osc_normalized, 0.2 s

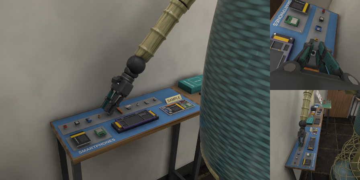R 687 -145 44, 20 60 -77, 95 -31 0, 16. Camera -2 550 636, 55 -70 -46, -78 -62 2

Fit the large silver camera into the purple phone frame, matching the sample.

[-0.002, -0.001, 0.009, 0.003, 0.002, 0.000, 0.79]
